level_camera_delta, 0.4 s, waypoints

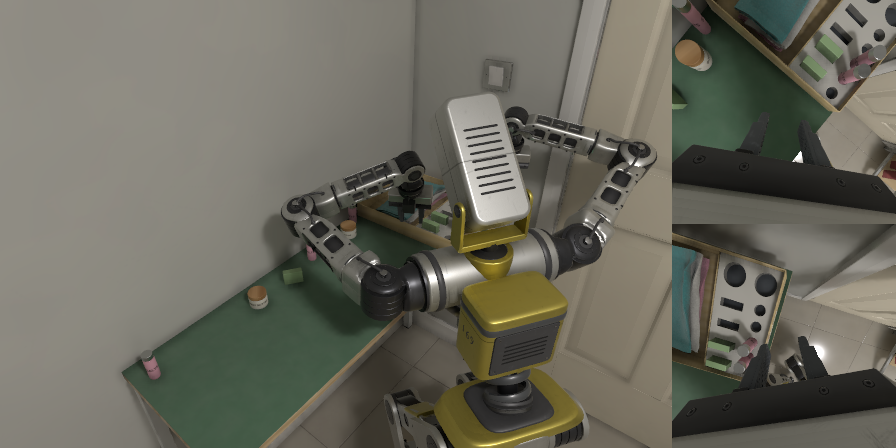R 443 704 1214, 3 98 17, 98 1 -21, 40. L 166 737 1107, 9 94 34, 97 0 -26, 41. Base. Camera 886, -3 56 83, 100 6 0

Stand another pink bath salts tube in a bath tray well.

R500500500500500500500 L372494430499468501499 B500500500
